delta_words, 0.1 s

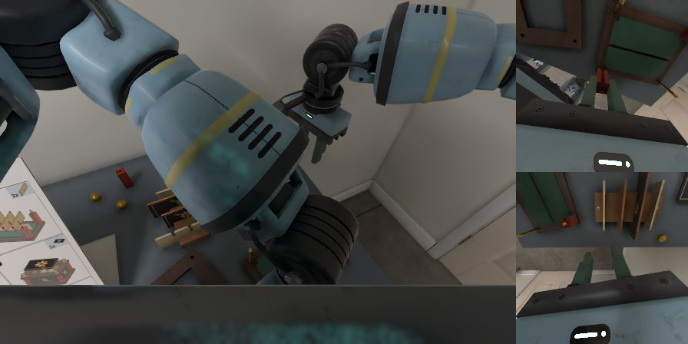R 110 385 382, 0 100 0, -62 0 78, 34. L 54 441 108, 0 100 0, 78 0 62, 20. Base. Head 0 50. Camera 542, 0 76 64, 100 0 0

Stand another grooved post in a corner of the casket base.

R right 0 L right 1 down 27 tipaway 0 close 19 B500500500 E501500
